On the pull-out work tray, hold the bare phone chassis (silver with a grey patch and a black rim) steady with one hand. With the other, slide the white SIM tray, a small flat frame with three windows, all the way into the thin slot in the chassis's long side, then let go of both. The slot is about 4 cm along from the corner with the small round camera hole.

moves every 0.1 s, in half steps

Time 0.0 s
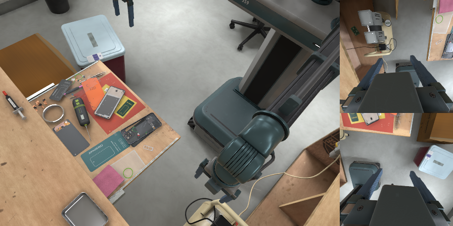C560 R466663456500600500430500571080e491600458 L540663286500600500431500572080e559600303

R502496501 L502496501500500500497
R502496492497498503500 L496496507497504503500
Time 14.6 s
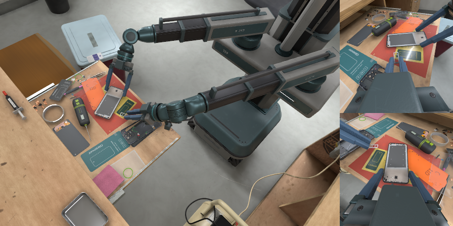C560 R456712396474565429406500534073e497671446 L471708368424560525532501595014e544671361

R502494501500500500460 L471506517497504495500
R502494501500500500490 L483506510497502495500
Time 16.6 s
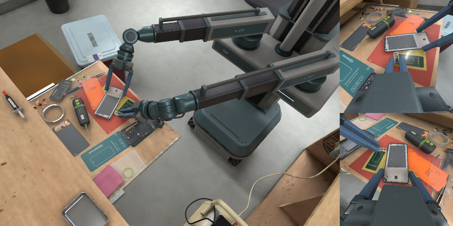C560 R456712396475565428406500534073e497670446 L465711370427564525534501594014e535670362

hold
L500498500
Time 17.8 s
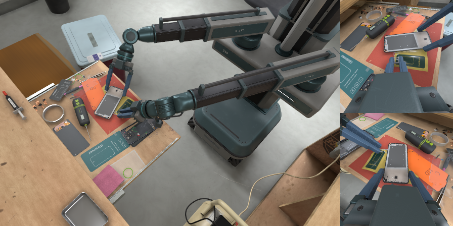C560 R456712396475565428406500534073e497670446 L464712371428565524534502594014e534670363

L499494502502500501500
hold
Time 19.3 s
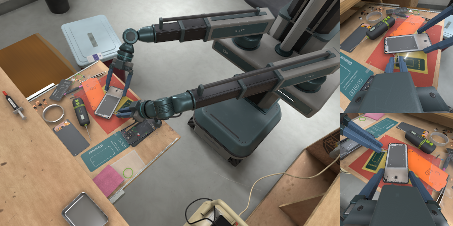C560 R456712396475565428406500534073e497670446 L463711371428564525534501594014e533670363

L498496501
L498496501
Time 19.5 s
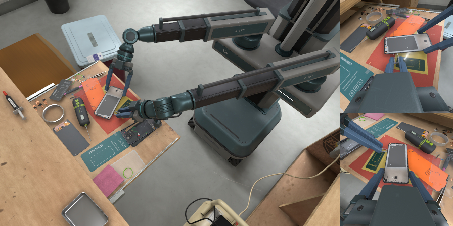C560 R456712396475565428406500534073e497670446 L463711371428564525534501594014e532670363

L495496503500502500500
L495496503
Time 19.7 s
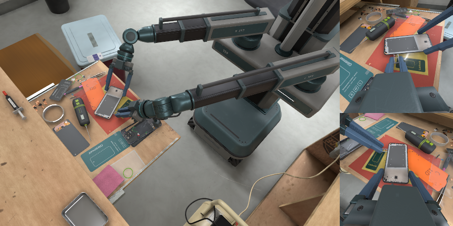C560 R456712396475565428406500534073e497670446 L462711371428565526534501594014e532670363

L495496503
L495496503
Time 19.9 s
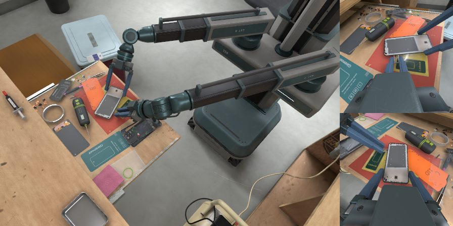C560 R456712396475565428406500534073e497670446 L461711372428565526535501594014e531670363

L493496502
L493496502
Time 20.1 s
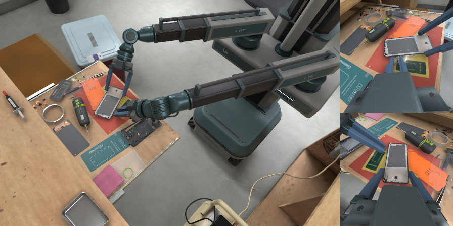C560 R456712396475565428406500534073e497670446 L460711372428565526535501594014e530670363

L493494504500502500500
L493494504
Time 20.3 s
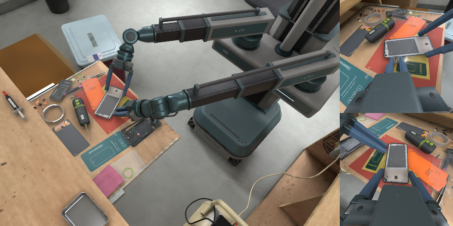C560 R456712396475565428406500534073e497670446 L459711372428564526535501594014e529670363

L493496502
L495496503
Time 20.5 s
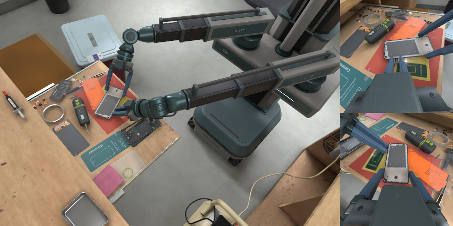C560 R456712396475565428406500534073e497670446 L458711373428565527535501593014e528670363

hold
L499494502
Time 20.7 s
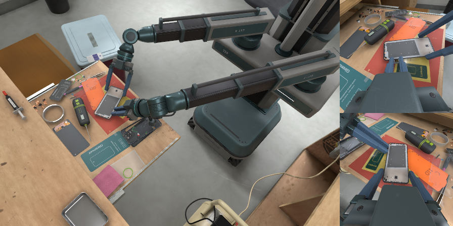C560 R456712396474565428406500534073e497670446 L458711373428565527535501593014e527670364

hold
hold
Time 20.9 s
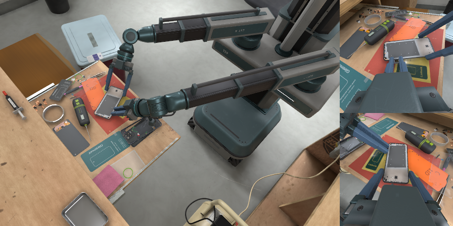C560 R456712396475565428406500534073e497670446 L458711373428564527535501594014e527670364

L502496499
L502496499500500500516
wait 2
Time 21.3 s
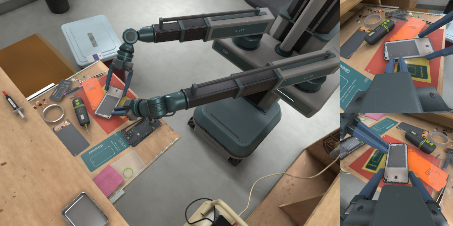C560 R456712396475565428406500534073e497670446 L458711373428564527535501593014e527670364

hold
hold
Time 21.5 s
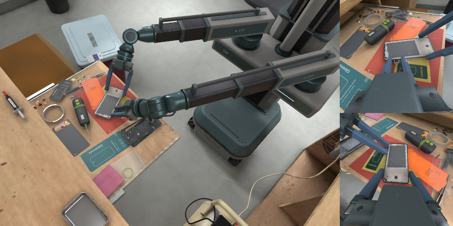C560 R456712396475565428406500534073e497670446 L458711373428564527535501594030e527670364

hold
L504494499499498502500
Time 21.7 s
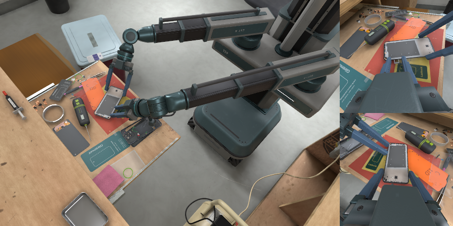C560 R456712396475565428406500534073e497670446 L458711373428564527535501594030e527670364

L511488497501492504500
L518484494502484507500
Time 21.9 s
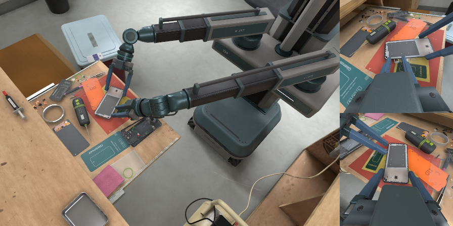C560 R456712396475565428406500534073e497670446 L459710372426563524531501595030e529670364

L516486494500474506500
L512488495501468504500
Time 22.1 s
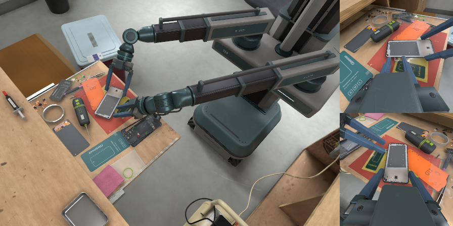C560 R456712396474565428406500534073e497670446 L461709372423561516521501598030e533670368

L509492496501466502500
L507494498500464500500
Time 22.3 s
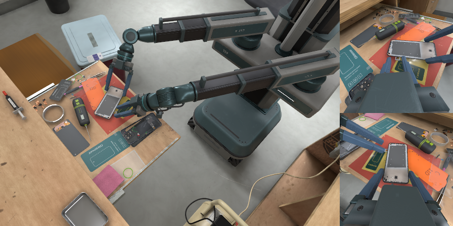C560 R456712396475565428406500534073e497670446 L461709371421561506508501600030e535670372

L507494498499464502500
L507492498499466502500
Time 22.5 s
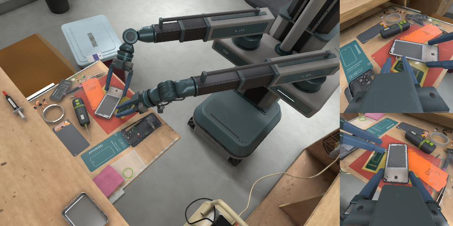C560 R456712396475565428406500534073e497670446 L462709371421560495494501600030e536670378

L505494497500466500500
L504494499500466500500
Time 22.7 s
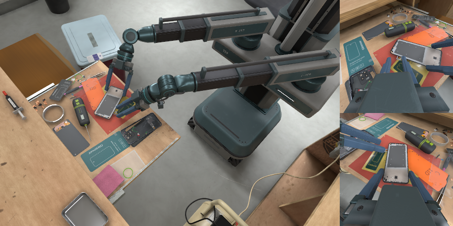C560 R456712396475565428406500534073e497670446 L462709371422560485482501598030e536670383

L507494498500464500500
L509496496500464500500
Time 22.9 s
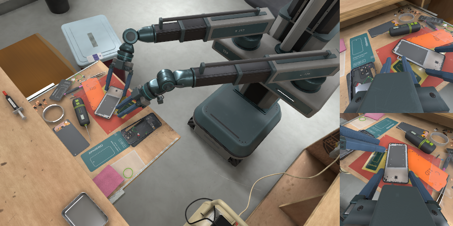C560 R456712396475565428406500534073e497670446 L463708371424560474469501595030e536670389

L510496494500466500500
L510496494502466501500
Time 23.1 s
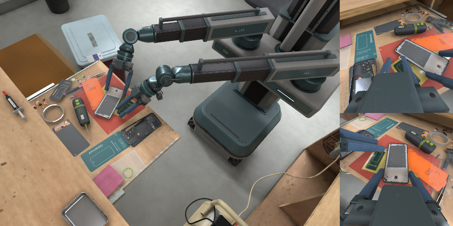C560 R456712396475565428406500534073e497670446 L464709370428560465457501590030e534670393

L512496495502464501500
L514498495501464498500
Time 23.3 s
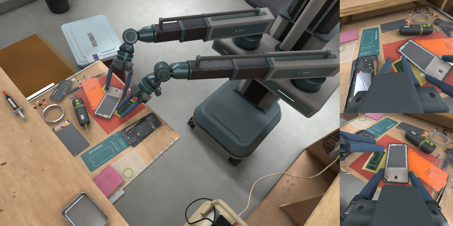C560 R456712396475565428406500534073e497670446 L465709369434560456445500583030e532670398

L514498495501464498500
L514498493502464499500
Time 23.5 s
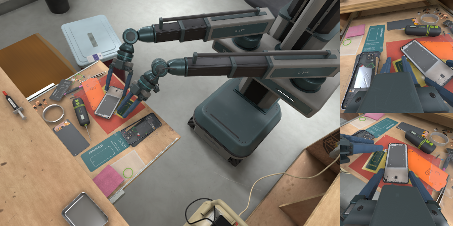C560 R456712396475565428406500534073e497670446 L466709369441561447434501575030e530670402

L512498493502466499500
L512498495502466499500
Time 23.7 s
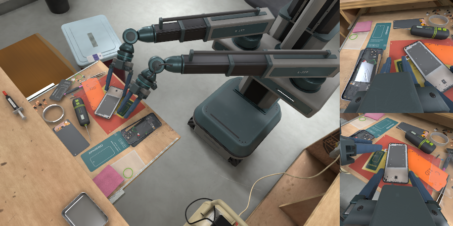C560 R456712396475565428406500534073e497670446 L467709368448561441425500566030e526670405

L509498496502466499500
L506500500502468499500
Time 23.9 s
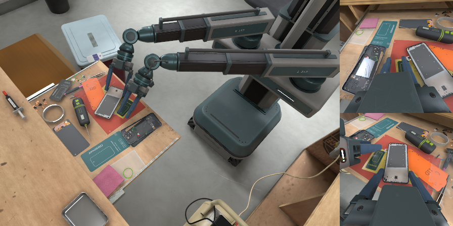C560 R456712396475565428406500534073e497670446 L468710368456562435417500556030e522670408

L504500499502474499500
L502500499502482499500
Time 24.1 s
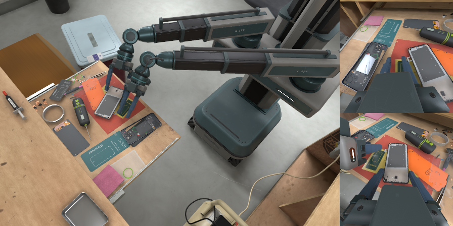C560 R456712396475565428406500534073e497670446 L468710368462563432412500548030e518670410

L502498501
L502496501500498500500
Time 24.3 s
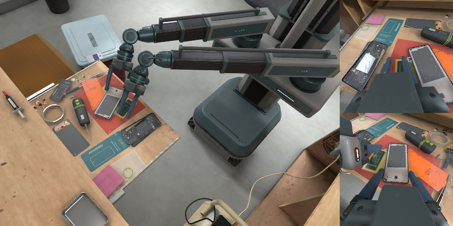C560 R456712396475565428406500534073e497670446 L468710368464563431411500546030e516670410

hold
hold
L500496500
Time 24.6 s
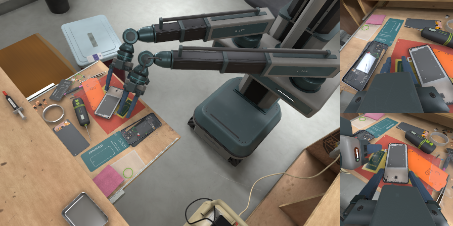C560 R456712396475565428406500534073e497670446 L468710368464563431411500546030e516670410

L498500499502500499500
L496504499505500497500
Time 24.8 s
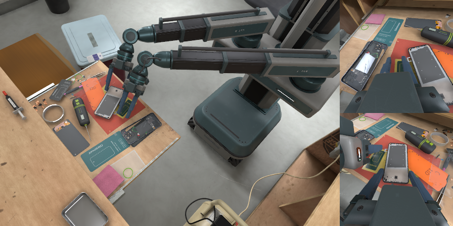C560 R456712396475565428406500534073e497670446 L468711368465564432411500546030e516670410

L494504500505500497500
L493500502
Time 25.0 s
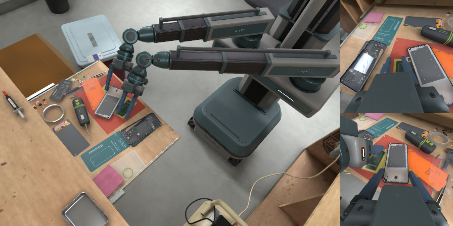C560 R456712396475565428406500534073e497670446 L467712368465565432411501546030e514670410

L495498503
L495496503
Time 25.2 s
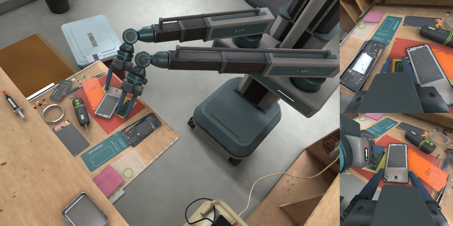C560 R456712396475565428406500534073e497670446 L466712368465565433411501546030e513670410

L495496503
L495496503
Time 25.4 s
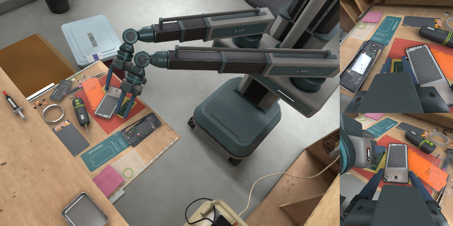C560 R456712396475565428406500534073e497670446 L465712368465565433411501546030e513670410

L495496503
L493494502
